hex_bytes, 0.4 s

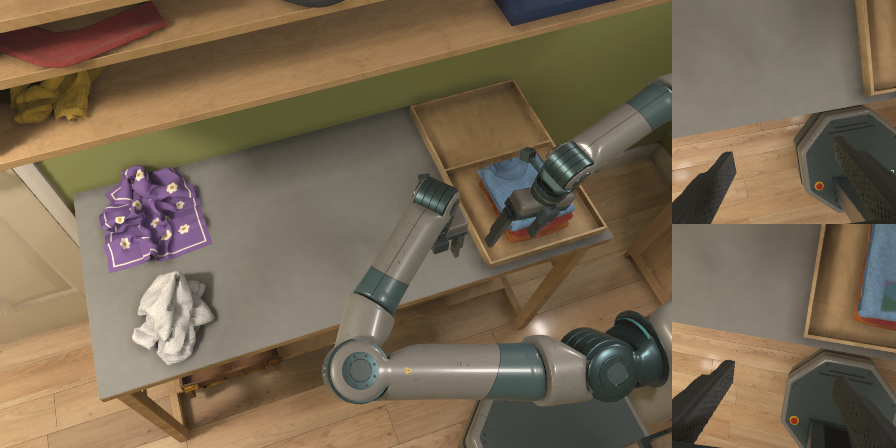R 388 1174 627, -17 98 -5, 94 18 30, 101. L 202 1173 570, 10 99 3, 95 -11 30, 101. Base. Camera 2191, -1 87 49, 100 1 0

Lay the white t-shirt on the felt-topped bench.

8007F480580080080036A7FC7FA804800800800369820AA07FF
